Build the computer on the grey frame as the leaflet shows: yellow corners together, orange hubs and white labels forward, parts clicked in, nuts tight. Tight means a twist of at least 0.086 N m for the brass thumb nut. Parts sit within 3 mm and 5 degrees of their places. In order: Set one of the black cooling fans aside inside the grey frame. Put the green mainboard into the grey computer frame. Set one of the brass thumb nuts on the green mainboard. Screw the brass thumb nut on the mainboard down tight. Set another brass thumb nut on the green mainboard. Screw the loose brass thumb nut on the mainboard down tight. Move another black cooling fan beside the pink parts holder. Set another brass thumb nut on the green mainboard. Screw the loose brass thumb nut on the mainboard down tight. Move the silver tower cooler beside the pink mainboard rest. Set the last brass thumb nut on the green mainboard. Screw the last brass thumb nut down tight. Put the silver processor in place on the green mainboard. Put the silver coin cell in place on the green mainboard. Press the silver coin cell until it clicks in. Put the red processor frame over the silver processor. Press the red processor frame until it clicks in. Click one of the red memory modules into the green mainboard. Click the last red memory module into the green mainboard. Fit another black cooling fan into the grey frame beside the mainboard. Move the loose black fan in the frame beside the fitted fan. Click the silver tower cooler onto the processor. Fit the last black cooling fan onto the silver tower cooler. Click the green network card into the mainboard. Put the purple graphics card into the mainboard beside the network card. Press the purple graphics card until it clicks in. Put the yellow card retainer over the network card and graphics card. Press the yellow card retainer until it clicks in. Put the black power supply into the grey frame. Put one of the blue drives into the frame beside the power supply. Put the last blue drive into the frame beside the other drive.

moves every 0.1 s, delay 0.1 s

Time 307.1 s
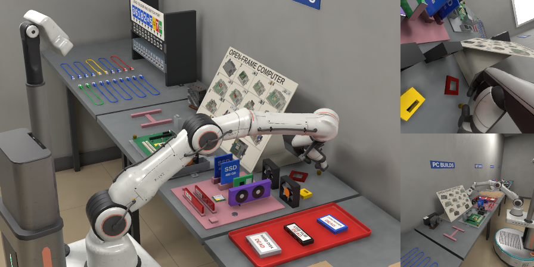C525 R598761743541587528443501582013t524542654i524591657m509562605r486557593l469555585e498695663

R500499500
R500498499500500500500
hold
hold
R505504505
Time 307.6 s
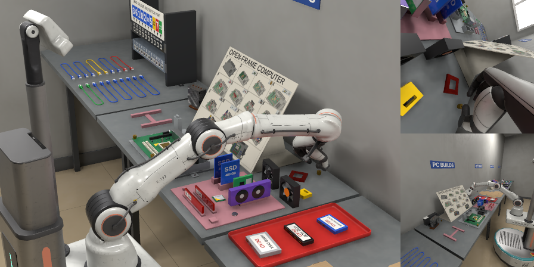C525 R599762744541586530440500580013t524542654i524591657m509562605r486557593l469555585e500698664

R511508510
R514514511
R513514509500500499500
R507515505
R502513502
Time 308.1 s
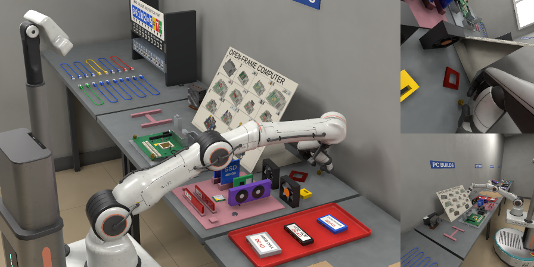C525 R604767748540587529440501580013t524542654i524591657m509562605r486557593l469555585e506711667

R500507500501500499500
hold
R499499499
hold
hold
